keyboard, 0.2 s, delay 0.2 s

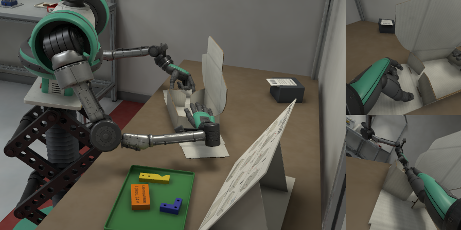R 105 737 1373, -15 81 57, -1 -58 82, 28, tips 50 105 74, 27 143 97, 5 153 102, -18 145 98, -40 122 86. L 71 710 1654, 8 73 -68, -98 -6 -17, 51, tips 15 -2 125, 15 -92 126, 6 -44 75, -10 -41 65, -22 -39 59. Base. Camera 748, 2 44 90, 100 -4 0

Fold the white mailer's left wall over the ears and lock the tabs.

R> little 0 -2 0 L> a2 r3 w11 i2
